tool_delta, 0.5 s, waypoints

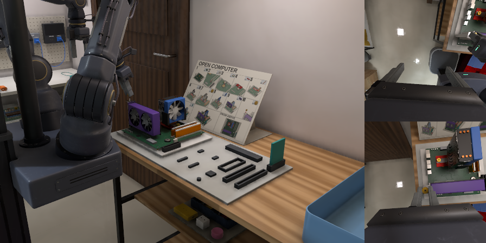R -220 376 1375, 28 93 25, 65 0 -76, 16. L -424 243 1453, 0 100 0, 67 0 -74, 110. Base. Camera 1315, 0 34 94, 100 0 0

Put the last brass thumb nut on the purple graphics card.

R496502510500500500484 L500500500500500500500 B500499501
